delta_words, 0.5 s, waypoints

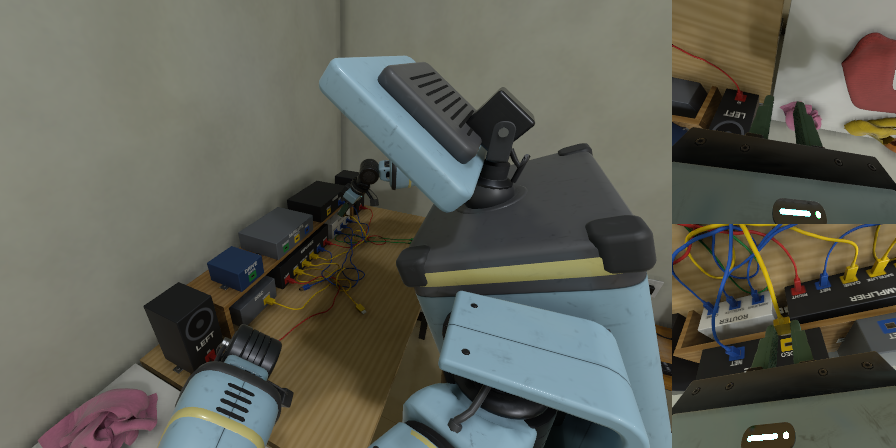R 20 543 1081, -44 87 23, -46 0 -89, 19. L -222 566 351, -44 87 23, -47 0 -88, 28. Base. Camera 706, -1 48 88, 100 1 0

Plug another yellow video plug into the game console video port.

R left 4 down 2 away 2 tipaway 0 close 19 L right 0 B500500500
